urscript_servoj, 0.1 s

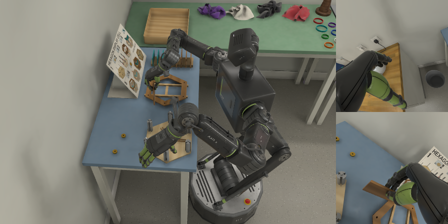R joints 91 62 -70 132 67 -102 84, 420 -242 1058, 1 4 -100, 94 -35 0, 2, tips 15 38 124, 24 54 126, 6 56 125, -10 42 56, -22 41 51. L joints 124 50 -80 73 86 -98 23, 523 340 1287, -1 0 -100, -100 0 1, 96, tips 15 12 123, 21 -106 124, 4 -106 125, -13 -107 122, -28 -104 102. Torso joints 405. Base. Camera 627 951 2207, -15 -65 -75, -96 26 -3
servoj([1.5833, 1.0745, -1.2179, 2.2963, 1.1619, -1.7735, 1.4682]) # right
rq_move(250) # right
set_thumb([0.015, 0.038, 0.124]) # right
set_index([0.024, 0.054, 0.126]) # right
set_middle([0.006, 0.056, 0.125]) # right
set_ring([-0.010, 0.042, 0.056]) # right
set_little([-0.022, 0.041, 0.051]) # right
servoj([2.1724, 0.8676, -1.3978, 1.2711, 1.5039, -1.7062, 0.3947]) # left
rq_move(0) # left
set_thumb([0.015, 0.012, 0.123]) # left
set_index([0.021, -0.106, 0.124]) # left
set_middle([0.004, -0.106, 0.125]) # left
set_ring([-0.013, -0.107, 0.122]) # left
set_little([-0.028, -0.104, 0.102]) # left
set_torso([0.405])
set_base([0.000, 0.000, 0.0000])

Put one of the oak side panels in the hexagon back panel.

servoj([1.6015, 0.8741, -1.2602, 2.2049, 1.1216, -1.8255, 1.5571]) # right
rq_move(255) # right
set_thumb([0.016, 0.047, 0.122]) # right
set_index([0.023, 0.048, 0.124]) # right
set_middle([0.006, 0.052, 0.123]) # right
set_ring([-0.011, 0.042, 0.057]) # right
set_little([-0.021, 0.041, 0.052]) # right
servoj([2.1733, 0.8674, -1.3972, 1.2698, 1.5048, -1.7075, 0.3943]) # left
set_base([0.000, 0.000, -0.0003])
